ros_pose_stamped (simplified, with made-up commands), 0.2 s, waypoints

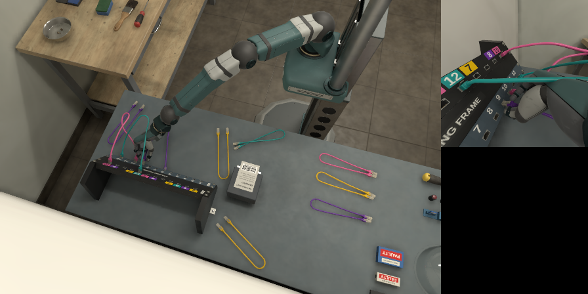R 615 630 911, -9 66 -75, 100 3 -9, 7, tips 15 30 124, 16 60 124, 7 43 72. Base. Camera 119 934 2090, 16 -35 -93, -95 -30 -5
pose: {position: {x: 0.6151, y: 0.6303, z: 0.9111}, orientation: {x: -0.661, y: -0.661, z: -0.215, w: 0.283}}
gripper: {position: 0.0073}
thumb: {thumb_x: 0.0147, thumb_y: 0.0295, thumb_z: 0.1237}
index: {index_x: 0.0161, index_y: 0.0603, index_z: 0.1241}
middle: {middle_x: 0.0065, middle_y: 0.0434, middle_z: 0.0721}
base: {forward: 0.0000, left: 0.0000, turn_left: 0.000}

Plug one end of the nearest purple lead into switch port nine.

pose: {position: {x: 0.6161, y: 0.6230, z: 0.9102}, orientation: {x: -0.649, y: -0.641, z: -0.281, w: 0.298}}
gripper: {position: 0.0119}
thumb: {thumb_x: 0.0148, thumb_y: 0.0295, thumb_z: 0.1247}
index: {index_x: 0.0141, index_y: 0.0693, index_z: 0.1261}
middle: {middle_x: 0.0055, middle_y: 0.0444, middle_z: 0.0781}
base: {forward: 0.0000, left: 0.0000, turn_left: -0.001}
